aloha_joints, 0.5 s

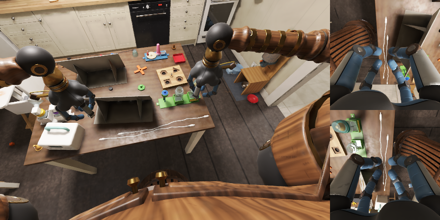R joints 67 88 -93 137 86 -89 -66, 480 -264 376, 0 0 -100, -71 71 0, 32, tips 0 -26 179, 25 0 179, 0 25 179, -25 0 179. L joints 68 88 -93 136 -94 90 113, 480 275 374, -1 0 -100, 71 71 0, 32, tips 0 26 178, 25 0 179, 0 -25 178, -25 0 179. Torso joints 589. Base. Head -12 60. Camera 101 -10 936, 49 -10 -87, -20 -98 0
[1.189, 1.530, -1.626, 2.378, -1.638, 1.565, 1.975, 0.16, 0.000, 0.026, 0.178, 0.025, 0.000, 0.179, 0.000, -0.025, 0.178, -0.025, 0.000, 0.179, 1.177, 1.531, -1.625, 2.383, 1.500, -1.562, -1.150, 0.16, 0.000, -0.026, 0.179, 0.025, 0.000, 0.179, 0.000, 0.025, 0.179, -0.025, 0.000, 0.179, 0.589, 0.000, 0.000, 0.000, -0.205, 1.048]

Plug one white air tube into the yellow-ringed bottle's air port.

[1.186, 1.531, -1.626, 2.379, -1.639, 1.566, 1.979, 0.16, 0.000, 0.025, 0.178, 0.025, 0.000, 0.178, 0.000, -0.025, 0.178, -0.025, 0.000, 0.178, 1.181, 1.531, -1.625, 2.384, 1.500, -1.561, -1.153, 0.16, 0.000, -0.026, 0.179, 0.026, 0.000, 0.179, 0.000, 0.026, 0.179, -0.026, 0.000, 0.179, 0.589, 0.004, 0.042, -0.026, -0.205, 1.048]
